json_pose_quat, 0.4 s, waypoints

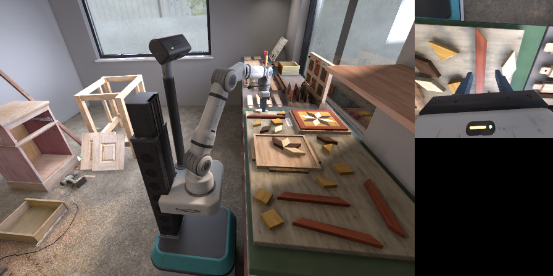R 398 472 89, 4 0 -100, -15 99 -1, 52. Base. Camera 247 -730 630, -15 83 -54, 99 14 -5
{"arm": {"position": [0.398, 0.472, 0.089], "rotation": [0.019, -0.075, 0.997, -0.002], "gripper": 0.052}, "base": [0.000, 0.000, 0.000]}

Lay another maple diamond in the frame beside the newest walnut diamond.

{"arm": {"position": [0.388, 0.541, 0.073], "rotation": [-0.004, -0.172, 0.985, -0.003]}}
